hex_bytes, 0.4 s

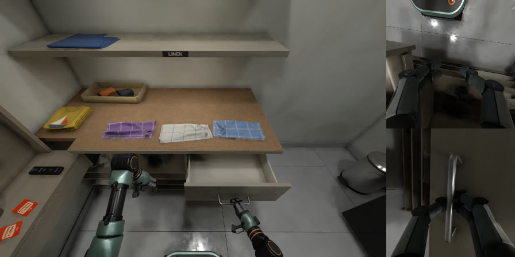R 206 779 254, -28 37 89, -11 -93 35, 0, tips 0 -4 144, 12 2 144, -12 -1 144. L -214 694 286, 14 99 1, -99 14 -8, 34, tips 0 26 145, 12 -25 147, -12 -25 147. Base. Head 0 45. Camera 1430, 0 71 70, 100 0 0

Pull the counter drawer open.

8267D879C800800800FFF800800800800800800800800800800800800800800800BA4800800800800800800800800800800800800800800
